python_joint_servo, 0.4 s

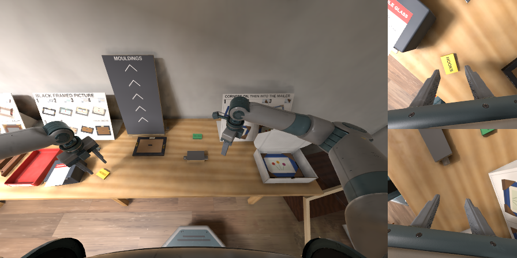R joints 65 38 -76 116 72 -97 18, 520 -167 134, -1 -1 -100, 83 -56 0, 60. L joints 78 79 -103 115 77 -68 95, 445 487 83, 0 0 -100, 83 -55 0, 60. Torso joints 850. Base. Head 0 48. Camera 134 2 713, 67 0 -75, 0 -100 0
right.servo_j([1.139, 0.671, -1.321, 2.026, 1.259, -1.696, 0.312])
right.gripper.move(0.060)
left.servo_j([1.364, 1.381, -1.804, 2.001, 1.343, -1.192, 1.654])
left.gripper.move(0.060)
torso.move(0.850)
base.move(0.000, 0.000, 0.000)
head.move(0.001, 0.839)

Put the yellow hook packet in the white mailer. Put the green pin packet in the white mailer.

right.servo_j([1.220, 0.416, -1.355, 1.651, 1.254, -1.661, -0.072])
left.servo_j([1.337, 1.390, -1.805, 1.988, 1.326, -1.169, 1.769])
